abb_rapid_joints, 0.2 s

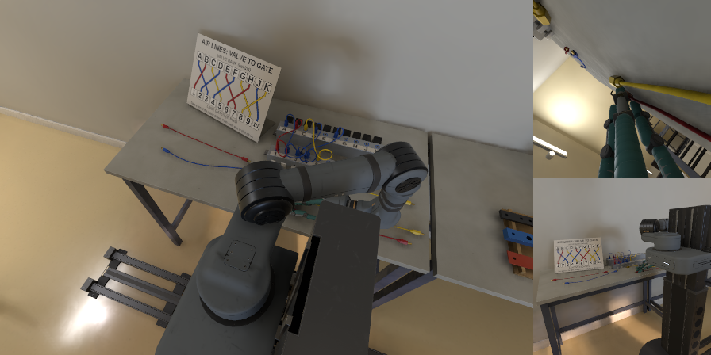R joints 91 58 82 93 4 87 -112, 36 -330 22, 93 1 -36, -36 0 -93, 26. Torso joints 835. Base. Camera -37 102 798, 19 -54 -82, -95 -32 0
MoveAbsJ [91.0,58.1,82.0,92.6,3.7,87.2,-112.3], vmax, fine, tool0;
g_MoveTo 25.6;
Set_torso [835.0];
Set_base [0.0,0.0,0.0];

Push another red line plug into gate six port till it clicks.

MoveAbsJ [90.9,58.3,82.2,92.5,3.9,86.5,-112.2], vmax, fine, tool0;
g_MoveTo 20.7;
